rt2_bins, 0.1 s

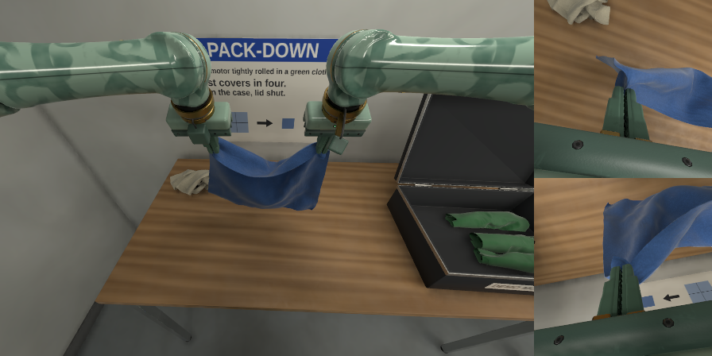R 519 -127 374, 38 0 -92, 0 100 1, 2. L 525 127 370, 38 0 -93, 1 -100 0, 2. Base. Head 0 43. Camera 129 0 642, 73 0 -68, 0 -100 0

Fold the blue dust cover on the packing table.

0 128 126 129 127 127 128 248 128 130 129 128 128 128 248 128 128 128 128 128
